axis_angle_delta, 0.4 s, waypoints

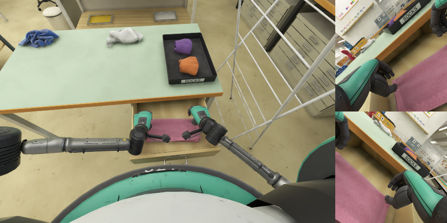R 398 -164 741, 27 4 -96, 95 12 27, 22, tips 15 28 124, 21 66 125, 4 65 125, -12 65 122, -27 68 109. L 394 50 740, 27 -2 -96, -96 11 -27, 22, tips 15 -28 125, 21 -66 125, 4 -66 125, -13 -66 122, -28 -68 109. Base. Head -6 57. Camera 89 -7 1367, 49 -5 -87, -10 -99 0

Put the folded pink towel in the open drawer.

right position: -1.6 -0.3 -0.1; rotation: -0.14 0.62 0.77 3.6; gripper: 4.5; thumb: 0.0 -1.2 0.0; index: 0.0 1.1 0.0; middle: 0.0 1.2 0.0; ring: 0.0 1.2 0.0; little: 0.0 1.1 0.0
left position: -1.1 0.4 -0.1; rotation: 0.09 0.89 -0.45 3.1; gripper: 4.4; thumb: 0.0 1.2 0.0; index: 0.0 -1.2 0.0; middle: 0.0 -1.2 0.0; ring: 0.0 -1.2 0.0; little: 0.0 -1.1 0.0
base: 0.0 0.0 0.0
